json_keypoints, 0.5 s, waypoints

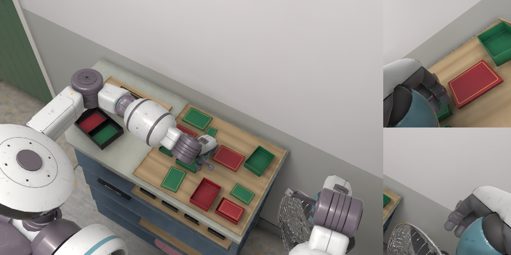R 565 -591 1318, 0 0 -100, 100 0 0, 76, tips 22 10 153, 30 107 155, 6 106 155. L 690 -142 939, 0 2 -100, -99 -10 -1, 67, tips 21 -15 153, 30 -103 155, 6 -100 154. Base. Camera 6 -549 2267, 47 33 -81, 61 -79 3
{"right": {"points": [564.5, -590.6, 1437.6, 517.1, -590.5, 1317.3, 613.0, -590.5, 1317.8], "thumb": [21.5, 10.1, 153.3], "index": [29.7, 106.5, 154.7], "middle": [5.9, 106.2, 154.5]}, "left": {"points": [689.7, -145.1, 1058.7, 646.9, -146.8, 938.5, 733.2, -137.9, 939.0], "thumb": [21.4, -14.6, 153.3], "index": [29.7, -103.4, 154.7], "middle": [6.1, -100.3, 154.4]}, "base": [0.0, 0.0, 0.000]}

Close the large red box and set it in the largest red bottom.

{"right": {"points": [564.6, -590.7, 1437.4, 517.0, -590.8, 1317.3, 613.0, -590.8, 1317.6], "thumb": [21.7, 9.7, 153.3], "index": [29.7, 106.3, 155.0], "middle": [5.9, 105.9, 154.5]}, "left": {"points": [769.6, 13.2, 1056.0, 728.7, 14.2, 935.8, 811.3, 22.5, 936.4], "thumb": [21.4, -16.5, 153.3], "index": [29.7, -99.9, 154.7], "middle": [6.1, -99.9, 154.1]}}
